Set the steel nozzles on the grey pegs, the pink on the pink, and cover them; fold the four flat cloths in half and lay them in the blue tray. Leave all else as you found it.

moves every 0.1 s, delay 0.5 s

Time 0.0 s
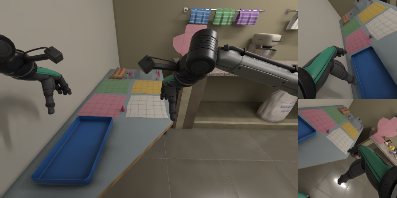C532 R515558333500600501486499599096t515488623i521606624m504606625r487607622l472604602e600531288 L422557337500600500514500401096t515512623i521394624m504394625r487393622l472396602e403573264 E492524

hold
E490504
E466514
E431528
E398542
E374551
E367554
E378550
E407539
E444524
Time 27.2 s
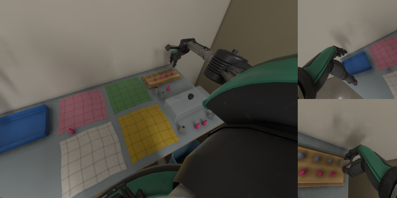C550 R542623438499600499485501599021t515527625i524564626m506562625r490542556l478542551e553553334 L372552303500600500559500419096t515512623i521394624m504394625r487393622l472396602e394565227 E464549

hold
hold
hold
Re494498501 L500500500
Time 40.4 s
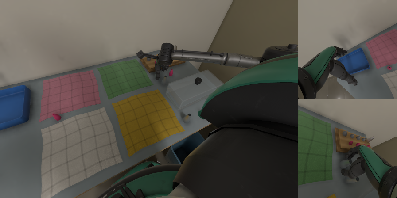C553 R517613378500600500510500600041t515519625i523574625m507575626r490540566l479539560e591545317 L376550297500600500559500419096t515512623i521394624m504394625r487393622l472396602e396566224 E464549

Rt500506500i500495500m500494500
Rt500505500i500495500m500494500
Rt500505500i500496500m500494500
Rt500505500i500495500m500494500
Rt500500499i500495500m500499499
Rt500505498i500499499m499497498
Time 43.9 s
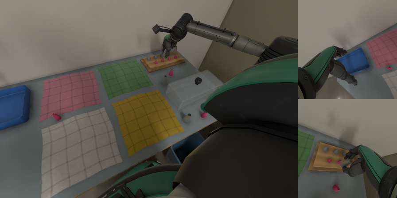C553 R528596406500600500490500599021t515529624i524566625m507564625r490543557l478541552e590541319 L376550298500600500559500419096t515512623i521394624m504394625r487393622l472396602e396566224 E464549

R507507516
R503509508
R502509503
hold
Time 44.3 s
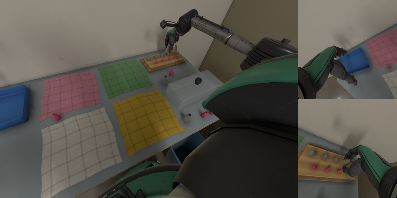C553 R534596420500600500479500598021t515529624i524566625m507564625r490543557l478541552e583545323 L376550297500600500559500419096t515512623i521394624m504394625r487393622l472396602e396566224 E464549

hold
R500500500501500500500
hold
hold
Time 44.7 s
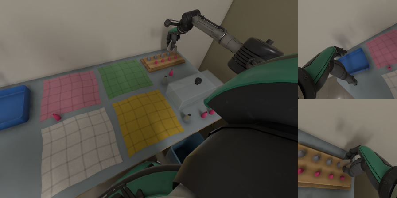C553 R537599427500600499475501597021t515529624i524566625m507564625r490543557l478541552e577547326 L376550297500600500559500419096t515512623i521394624m504394625r487393622l472396602e396566224 E464549

R499501499
R498504498
R498507498
R498508498500500499500
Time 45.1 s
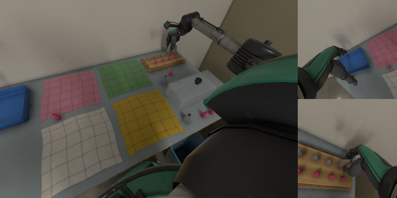C553 R537600427500600500475500597021t515529624i524566625m507564625r490543557l478541552e577547326 L376550297500600500559500419096t515512623i521394624m504394625r487393622l472396602e396566224 E464549

R499509499
R499508500
R500507500
R500506500
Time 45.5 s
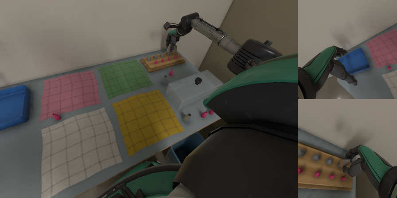C553 R537601427500600500475500597021t515529624i524566625m507564625r490543557l478541552e577548326 L376550298500600500559500419096t515512623i521394624m504394625r487393622l472396602e396566224 E464549

R500506499
R500504499
hold
hold
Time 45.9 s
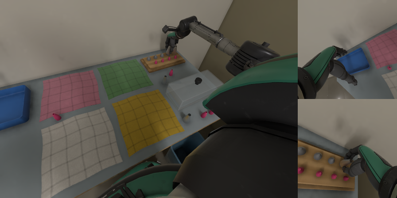C553 R536605427500600500475500597021t515529624i524566625m507564625r490543557l478541552e576549326 L376550298500600500559500419096t515512623i521394624m504394625r487393622l472396602e396566224 E464549

hold
Rt500504499i500497499m500498500
Rt500499500i500499500m500499500
Ri500501500m500501500
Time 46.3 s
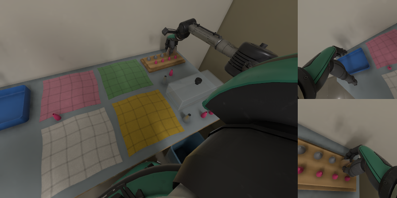C553 R536607427501600500475500597021t515529624i524566625m507564625r490543557l478541552e576549326 L376550297500600500559500419096t515512623i521394624m504394625r487393622l472396602e396566224 E464549

R500500500t500498500i500502500m500502500
Rt500498500i500502500m500503500
Rt500497500i500503500m500503500
Rt500493500i500507500m500508500r500499502l500499502
Ri500505500r500500504l501497503
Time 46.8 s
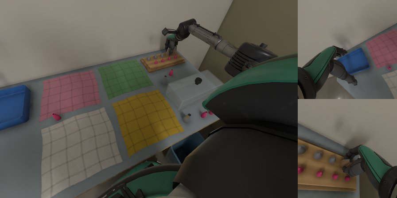C553 R536607427501600500475500597022t515528624i524567625m507564626r490543557l478541552e576550326 L376550297500600500559500419096t515512623i521394624m504394625r487393622l472396602e396566224 E464549

Rr500499504l501498505
Rl500500504
Rr500497504l500500502
Rr500498504l500500502
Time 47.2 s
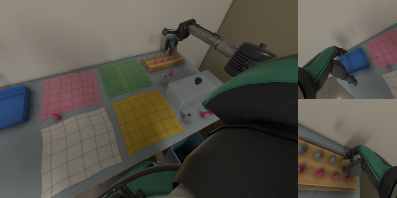C553 R536607427501600500475500597027t515526624i524569625m507567626r490543557l478541552e576550326 L376550298500600500559500419096t515512623i521394624m504394625r487393622l472396602e396566224 E464549

hold
Rr500500502l501500502
Rr500501501
hold
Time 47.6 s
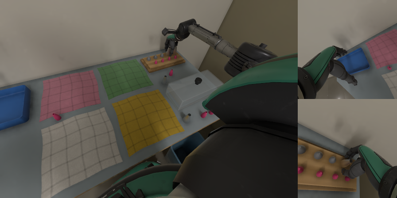C553 R536607427501600500475500597039t514520624i524574625m507574626r490541561l478539557e576550326 L376550298500600500559500419096t515512623i521394624m504394625r487393622l472396602e396566224 E464549

hold
R500494499
R500488499
R500481500
R500477499
R499475494
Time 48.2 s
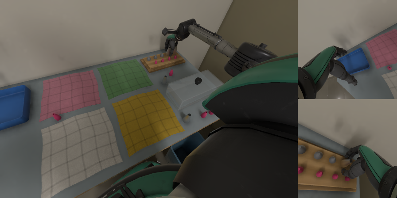C553 R536607427501600500475500597039t514520624i524574625m507574626r490540566l479539559e576550326 L376550298500600500559500419096t515512623i521394624m504394625r487393622l472396602e396566224 E464549

R498477488
R496486478500504500500
R495494470500509501500
R494500462499511501500
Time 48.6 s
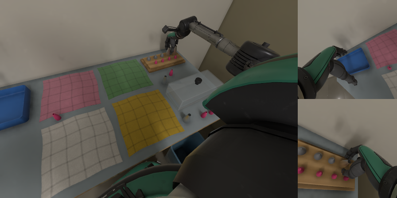C553 R536603427501600500475500597039t514520624i524574625m507574626r490540566l479539559e577548326 L376550297500600500559500419096t515512623i521394624m504394625r487393622l472396602e396566224 E464549

R493501459499510501500
R492501457499510500500
R492501457499510500500
R492501457499510500500
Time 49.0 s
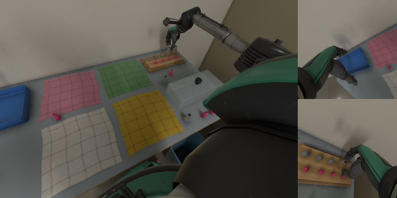C553 R535594421501600501479499598039t514520624i524574625m507574626r490540566l479539559e585544322 L376550297500600500559500419096t515512623i521394624m504394625r487393622l472396602e396566224 E464549

R492502457499510500500
R492501457499510500500
R493502457499511500500
R493501457499511500500
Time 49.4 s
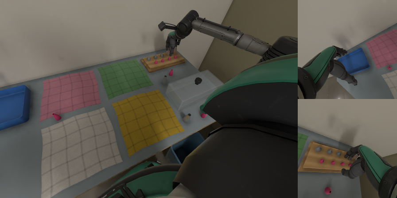C553 R532594404500600501493499600039t514520624i524574625m507574626r490540566l479539559e594538316 L376550298500600500559500419096t515512623i521394624m504394625r487393622l472396602e396566224 E464549

R493502458499510500500
R493503464499509500500
R495506471499507500500
R496512482498504500500
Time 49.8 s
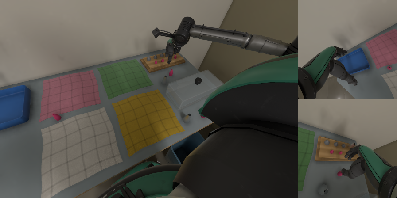C553 R530595389500600501505499600039t514520624i524574625m507574626r490540566l479539559e597534313 L376550298500600500559500419096t515512623i521394624m504394625r487393622l472396602e396566224 E464549

R498515492
R500511498
R500504500500500500500
R500500500
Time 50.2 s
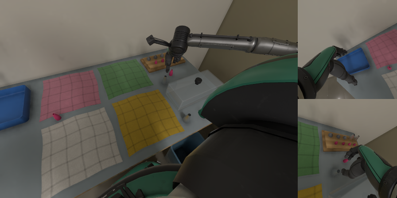C553 R527595373500600501520499598039t514520624i524574625m507574626r490540566l479539559e599532311 L376550298500600500559500419096t515512623i521394624m504394625r487393622l472396602e396566224 E464549

hold
hold
R500503500
R501507500
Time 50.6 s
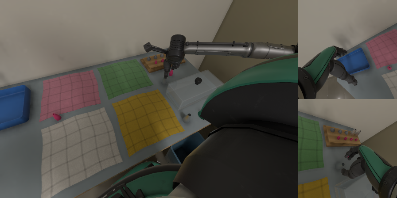C553 R526600368500600500523500597039t514520624i524574625m507574626r490540566l479539559e599533312 L376550297500600500559500419096t515512623i521394624m504394625r487393622l472396602e396566224 E464549

R501511500
R500513500
R500516500
R500517499
R501517499
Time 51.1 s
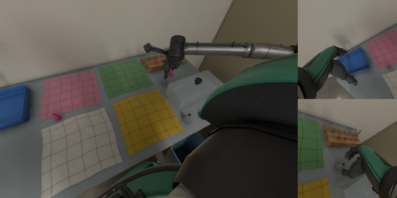C553 R526600368500600500523500597039t514520624i524574625m507574626r490540566l479539559e599533312 L376550298500600500559500419096t515512623i521394624m504394625r487393622l472396602e396566224 E464549

R500515500
R500512500
R500509500
hold
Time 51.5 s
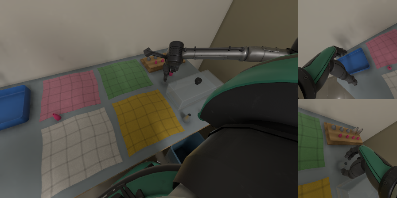C553 R526606368500600500523500597039t514520624i524574625m507574626r490540566l479539559e598535312 L376550298500600500559500419096t515512623i521394624m504394625r487393622l472396602e396566224 E464549

hold
hold
R500500499t501502500i500497500m500497500
Rt501505500i500495500m500494500
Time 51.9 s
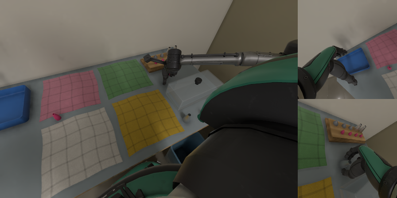C553 R526612368500600500523500597039t514520624i524574625m507574626r490540566l479539559e597538313 L376550297500600500559500419096t515512623i521394624m504394625r487393622l472396602e396566224 E464549

Ri500495500
Rt500504500i500495500m500494500
Rt500503500i500495500m500494500
Rt500503500i500495500m500494500
Rt500504500i500495500m500494500
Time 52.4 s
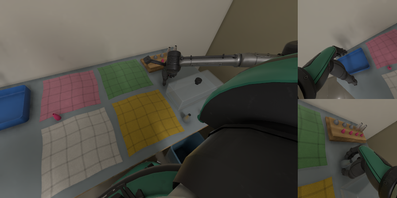C553 R526613368500600500523500597038t515520624i524573625m507574626r490540566l479539559e597538313 L376550298500600500559500419096t515512623i521394624m504394625r487393622l472396602e396566224 E464549

Rt499500500i500499500m500499499
Rt500505499i499498499m500498498
Rt501509498i499496499m499496498r500500497l500500497
Ri499496499l501500497
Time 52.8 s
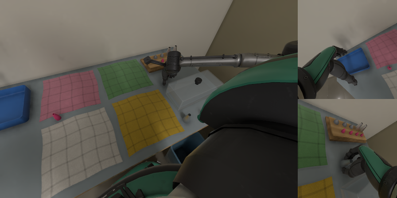C553 R526613368500600500523500597026t515525624i524567625m507566626r490540566l479539559e597538313 L376550298500600500559500419096t515512623i521394624m504394625r487393622l472396602e396566224 E464549

Rt501509498i499495499r500500497
Rr500500497l501501498
Rl500500498
Rr500500497l500500498
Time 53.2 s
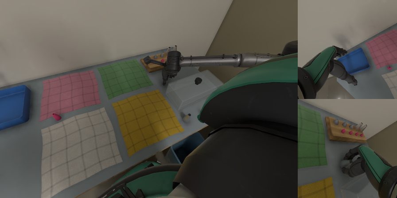C553 R526613368500600500523500597024t515525624i524565626m507563625r490540566l479539559e597538313 L376550298500600500559500419096t515512623i521394624m504394625r487393622l472396602e396566224 E464549

Ri499494498r500500497l500500498
R500497500
R500492500t500509498r500501498l500501498
R500485500
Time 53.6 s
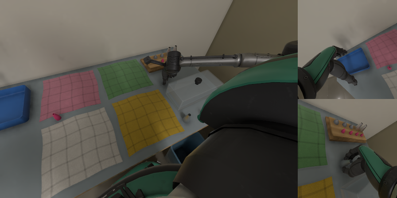C553 R526613368500600500523500597021t515527624i524565626m506562625r490540561l479540555e597538313 L376550298500600500559500419096t515512623i521394624m504394625r487393622l472396602e396566224 E464549

R501479500
R500475501r499501499l500501499
R499472502
R500475508500499500500
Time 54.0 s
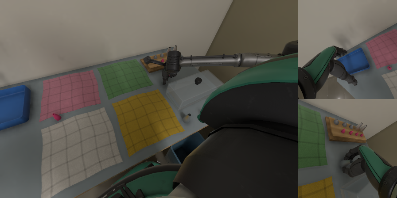C553 R526613368500600500523500597021t515527624i524564625m506562625r490540558l479540553e597538313 L376550297500600500559500419096t515512623i521394624m504394625r487393622l472396602e396566224 E464549

R500481516500496500500r500501499l500501499
R500489525500493500500
R500495533500491500500
R500498538500490500500
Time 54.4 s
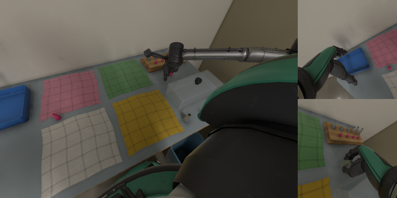C553 R526604368500600500523500597021t515527624i524564625m506562625r490541557l478541551e598535312 L376550298500600500559500419096t515512623i521394624m504394625r487393622l472396602e396566224 E464549

R500498539500490500500
R499498539501490500500e490508509
R500498539501490500500
R500497539501490500500
